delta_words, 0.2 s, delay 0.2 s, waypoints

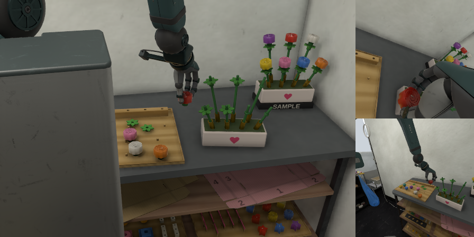R 32 485 948, 0 100 0, 48 0 88, 34, tips 15 22 124, 24 71 125, 6 70 125. Base. Camera 669, 1 51 86, 100 -2 0

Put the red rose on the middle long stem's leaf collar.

R right 82 up 55 away 22 cw 6 close 15t501511498i499494499m500494499 B500500500
